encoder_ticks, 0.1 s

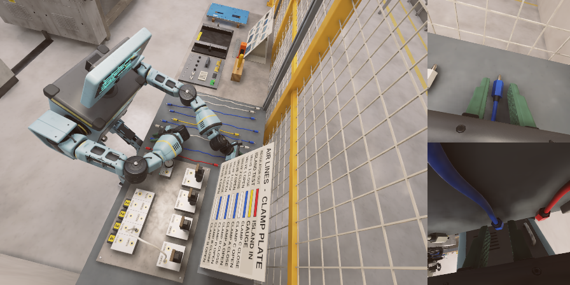R joints 115 1 -101 84 137 -98 71, 301 30 21, -80 -17 -58, 20 -98 1, 28. L joints 118 5 -110 43 46 -46 -101, 831 135 20, 81 15 -57, 19 -98 0, 28. Torso joints 355. Base. Camera 769 -460 1062, -12 51 -85, 91 40 11
3355,2063,898,3002,3603,935,2850,28,3387,2110,794,2539,2571,1526,896,28,355,0,0,2048

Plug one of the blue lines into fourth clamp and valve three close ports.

3345,2060,893,2995,3595,938,2844,0,3378,2106,793,2529,2566,1533,899,0,355,0,0,2048
